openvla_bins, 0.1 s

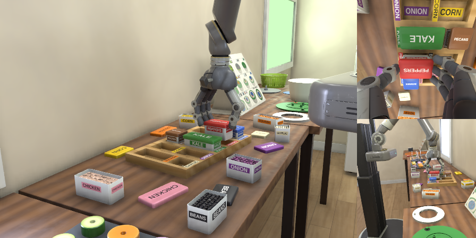R 129 4 1094, 0 97 25, -77 -16 62, 79, tips 0 -53 175, 30 48 178, 0 49 178, -30 49 178. Base. Camera 1220, -2 -97 -24

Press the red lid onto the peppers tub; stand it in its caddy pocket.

128 134 129 128 128 128 107 128 128 128 128 128 128 128 128 128 128 128 128 128 128 128
